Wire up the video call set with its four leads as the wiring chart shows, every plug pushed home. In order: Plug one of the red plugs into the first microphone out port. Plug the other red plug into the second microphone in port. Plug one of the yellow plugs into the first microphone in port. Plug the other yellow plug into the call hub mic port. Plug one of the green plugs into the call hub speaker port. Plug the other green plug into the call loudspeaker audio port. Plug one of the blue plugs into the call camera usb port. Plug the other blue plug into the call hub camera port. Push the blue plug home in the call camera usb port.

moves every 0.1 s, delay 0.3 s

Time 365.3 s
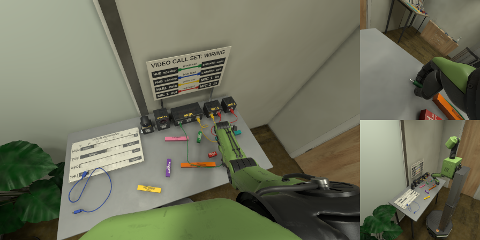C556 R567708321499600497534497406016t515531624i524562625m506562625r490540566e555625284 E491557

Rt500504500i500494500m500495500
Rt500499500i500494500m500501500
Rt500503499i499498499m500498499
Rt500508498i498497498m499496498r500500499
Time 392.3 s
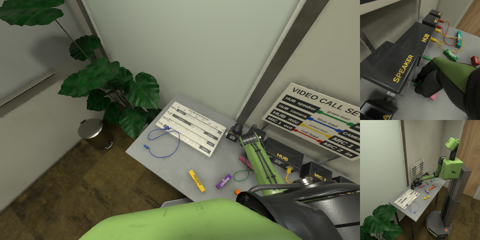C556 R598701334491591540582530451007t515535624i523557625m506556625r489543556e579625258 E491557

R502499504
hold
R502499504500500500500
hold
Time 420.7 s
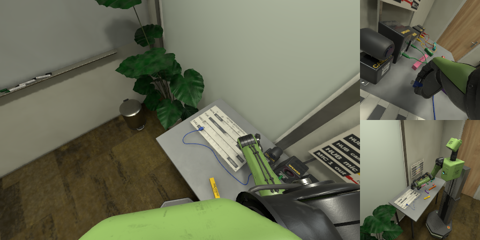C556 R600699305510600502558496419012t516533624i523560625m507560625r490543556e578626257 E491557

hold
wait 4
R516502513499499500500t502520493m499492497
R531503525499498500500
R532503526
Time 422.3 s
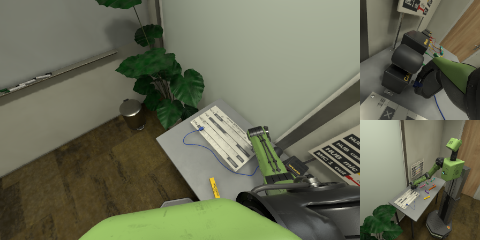C556 R614700316509600501560495420012t515533624i523560625m506560625r490543556e580622271 E491557

R504499501t502524490i498488495m499489495
R504499502t503525490
R503500502
R502500502i499488496
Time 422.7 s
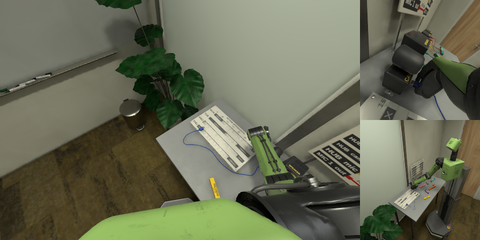C556 R615700316510600501560495420012t515533624i524560625m506560625r490543556e581622272 E491557

R502500502
R502500500
R502501499
R502499500
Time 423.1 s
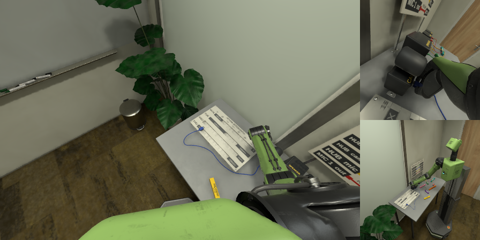C556 R616700317509600501560495420011t515533624i524560625m506560625r490543556e581621273 E491557

R501497501
R500497502
R499498503
R500500503
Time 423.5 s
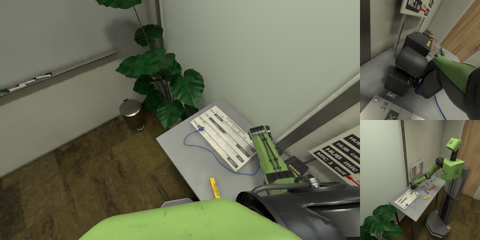C556 R616700317510600501560495420011t514533624i524560625m506560625r490543556e581621273 E491557

R501502503501500500500
R501500503
R502499503
hold
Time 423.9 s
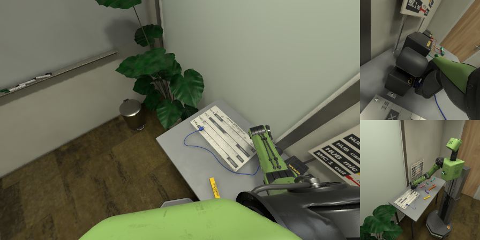C556 R616700317509600501560495420011t514534624i524560625m506560625r490543556e581621274 E491557

R502499503
hold
hold
R502499504
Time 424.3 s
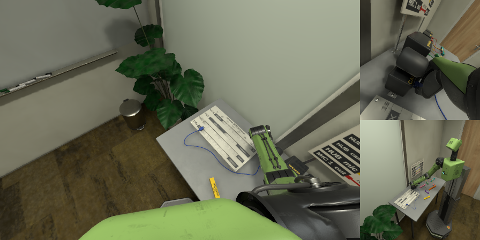C556 R616700317509600501560495420011t514534624i524560625m506560625r490543556e581621274 E491557

R502499505
R503500504t506525490i497487495
R504500504
hold
R503499505
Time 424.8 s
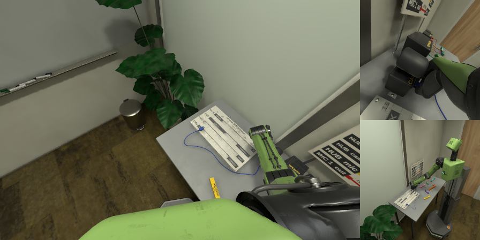C556 R617700318509600501559495420011t514534624i524560625m506560625r490543556e581621275 E491557

hold
hold
R498500500
R494501497500500500500
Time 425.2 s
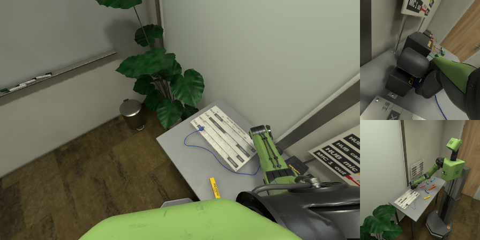C556 R617700318509600501560495420011t513534624i523560625m506560625r490543556e581621275 E491557

R494500497
R496498499
R498498500
R500499501
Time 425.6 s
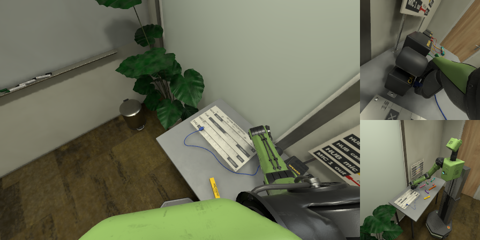C556 R615700317509600501560495420011t515533624i523560625m506560625r490543556e580621272 E491557

R502500502
R503500502
R502500502
R502500501
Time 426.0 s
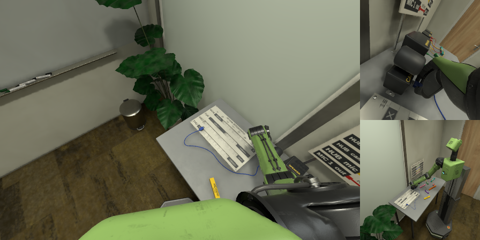C556 R615700317509600501560495420011t515533624i523560625m506560625r490543556e581621273 E491557

R503500501
R503501500
R503500500
R502498501
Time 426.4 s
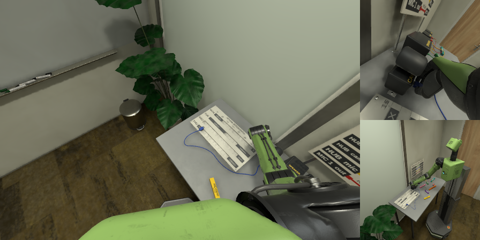C556 R616700317509600500560495420011t515533624i523560625m506560625r490543556e581621274 E491557

R501497503
R501498504
R501501504501500500500
R502502504
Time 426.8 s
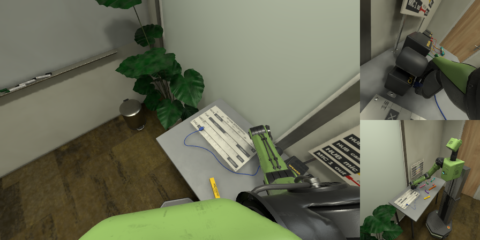C556 R616700317509600500560495420011t514533624i523560625m506560625r490543556e581621274 E491557

R503501503
R504499503
hold
hold
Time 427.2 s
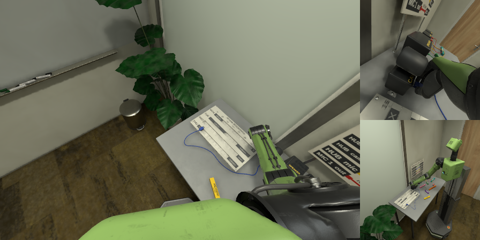C556 R616700318509600500559495420011t514534624i523560625m506560625r490543556e581621274 E491557

Rt508525490
hold
hold
R499500500
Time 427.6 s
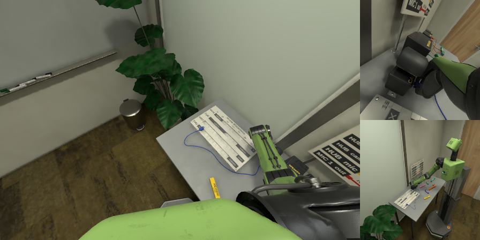C556 R616700318509600500560495420011t513534624i523559625m506560625r490543556e581621274 E491557

R496501497
R497502496
R499501496
R500500499500500500500
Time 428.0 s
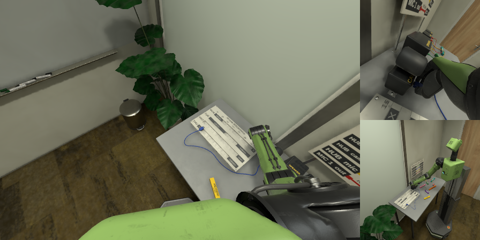C556 R615700317509600501560495420011t516533624i523560625m506559625r490543556e581621272 E491557

R501500500
R502500502
R503500502
R503500502
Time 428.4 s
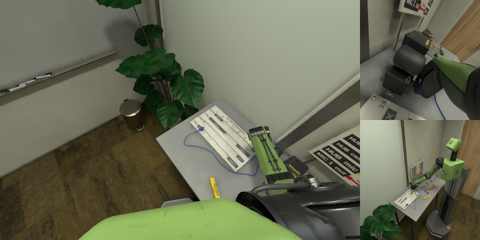C556 R615701316510600501560495420011t517533624i523560625m506559625r490543556e581621272 E491557

R502500501
R502500500
R503501500t503526490m500491496
R503500500
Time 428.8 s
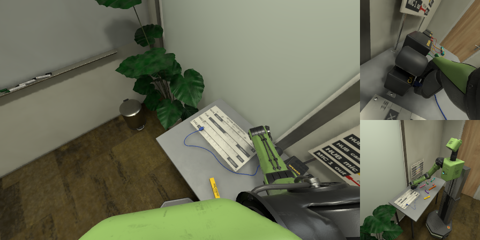C556 R616701317509600501560495420011t516533624i523560625m506559625r490543556e581621273 E491557

R503498501
R502498502
R501499504
R501501504
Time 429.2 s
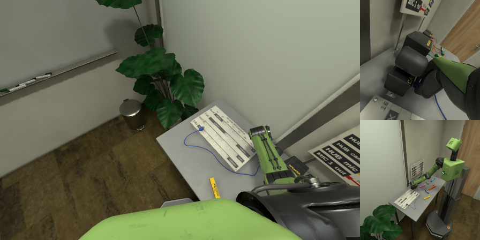C556 R616700317510600501560495420011t515533624i523560625m507559625r490543556e581621273 E491557

R501502503
R502501502
R503499502
hold
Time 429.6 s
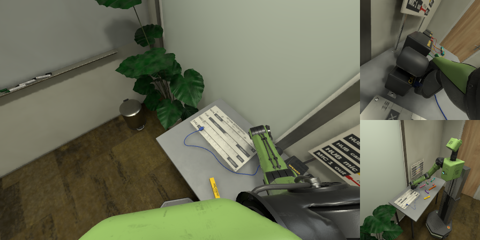C556 R616701317509600501559495420011t515533624i523560625m507560625r490543556e581621274 E491557

hold
hold
R503500503
R503499504
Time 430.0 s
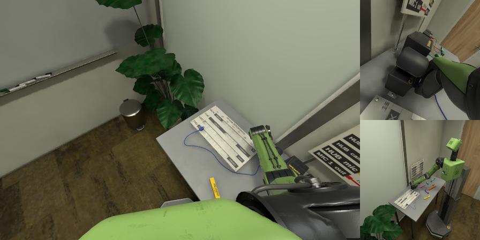C556 R617700317509600501560495420011t515533624i523560625m507560625r490543556e581621274 E491557

R504500503
R505500503
hold
R504499504t507525490m499488495
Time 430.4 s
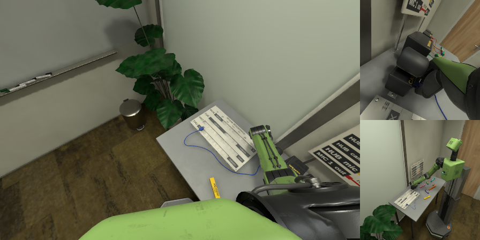C556 R617701318509600500560495420011t514534624i523560625m507560625r490543556e581621275 E491557

hold
hold
R502499506500505499500t509536482i497482492m499483492
R502499508499511499500t509539478i497480490m499480490
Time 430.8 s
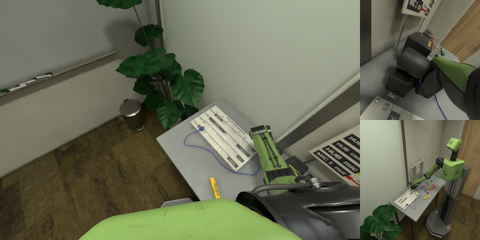C556 R617700318509600500560495420011t513534624i523559625m507560625r490543556e581620275 E491557

R504500509500510499500t510541477i496478490m498479489
R506500510501507499500
R507498512501505500500m498478489
R508496516502503500500t507541477i490484493m496478488
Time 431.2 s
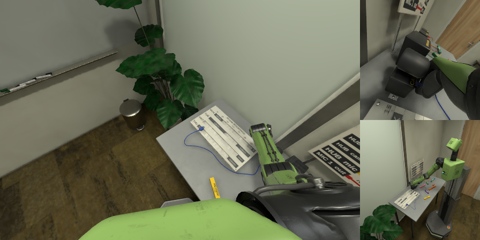C556 R617701318510599497550492414010t513535623i527559624m507561626r490543556e580619282 E491557

R508496516
Ri492482492
R506499510502499500500t511538479i497478491
R506499509
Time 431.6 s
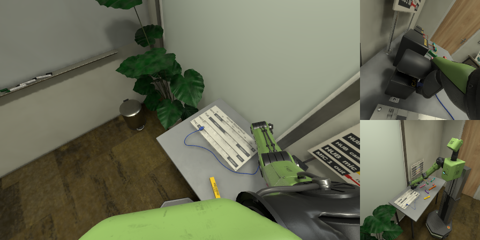C556 R618700320510599496544492411010t510536623i523560625m509562626r490543556e579616288 E491557

R507499511
R510499513503498500500
R511498514
R512498513
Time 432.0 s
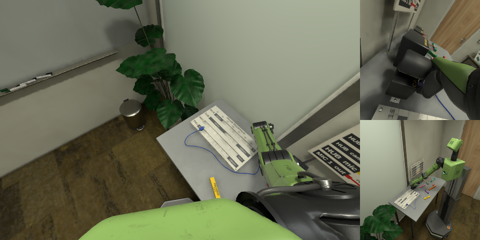C556 R619701320510599496543492410009t512536623i528558625m510562626r490543556e580615290 E491557

hold
hold
R511498511503494500500
R510498509503491500500
